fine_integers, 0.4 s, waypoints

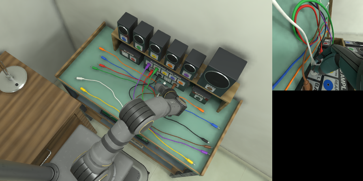R 565 -11 36, 68 7 -73, -5 100 5, 2, tips 11 28 104, 14 48 105, 6 38 54. Base. Camera 111 -148 1062, 32 21 -92, 56 -83 0
56503,-1090,3571,-314,23889,811,213,1139,2832,10423,1399,4833,10548,567,3776,5419,0,0,0

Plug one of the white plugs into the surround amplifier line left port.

57515,-1335,3563,-312,23888,806,0,1254,3516,10228,1476,4229,10347,567,3777,5434,9,1,0
